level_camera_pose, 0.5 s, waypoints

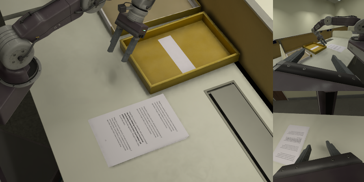R -57 1237 1149, -42 79 -45, -73 0 68, 61. L -498 1083 1376, 94 20 -27, -32 32 -89, 110. Camera 1379, 1 79 62, 100 -1 0
R486809537458579455427500568061 L375771594594520473468532411110

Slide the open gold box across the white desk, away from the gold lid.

R492817550499582442400500501054
